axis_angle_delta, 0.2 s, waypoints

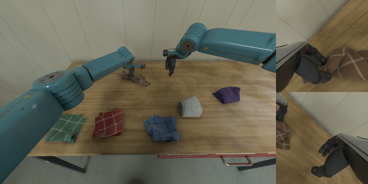R 683 -173 923, 0 0 -100, 100 -1 0, 44, tips 15 17 124, 21 76 126, 5 76 125. L 754 43 830, 3 -1 -100, -100 -1 -3, 33, tips 15 -24 124, 21 -71 125, 4 -73 125. Base. Head 0 45. Camera 210 0 1227, 71 0 -71, 0 -100 0

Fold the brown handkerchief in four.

right position: 0.0 0.0 0.0; gripper: 4.4; thumb: 0.0 0.0 0.0; index: -0.1 0.0 0.0; middle: 0.0 0.1 0.0
left position: 0.0 -0.1 0.1; rotation: 0.00 1.00 -0.01 0.5; gripper: 0.0; thumb: 0.4 -3.6 -1.4; index: -0.1 2.5 -0.8; middle: 0.0 1.3 -0.4
base: 0.0 0.0 0.0
